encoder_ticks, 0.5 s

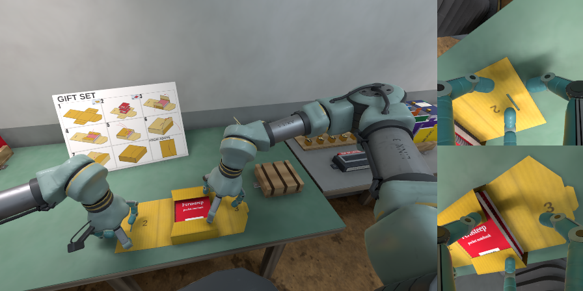R joints 99 48 -112 124 -117 72 40, 430 -173 47, 10 19 -98, -95 -27 -15, 93, tips 0 -55 147, 47 28 146, -47 27 147. L joints 81 30 -92 105 -128 99 122, 465 94 15, -1 -7 -100, 24 97 -7, 48, tips 0 32 133, 28 -16 133, -28 -16 132. Torso joints 356. Base. Camera 104 -35 552, 72 -31 -62, -40 -92 0
3171,2592,774,3455,714,2872,2505,93,0,-55,147,47,28,146,-47,27,147,2972,2388,998,3248,592,3169,3438,48,0,32,133,28,-16,133,-28,-16,132,356,0,0,2048

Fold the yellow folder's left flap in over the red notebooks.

3169,2589,771,3455,706,2873,2511,93,0,-54,147,47,28,146,-49,27,147,2962,2386,995,3242,586,3162,3439,48,0,32,133,27,-16,132,-28,-16,132,356,0,0,2048
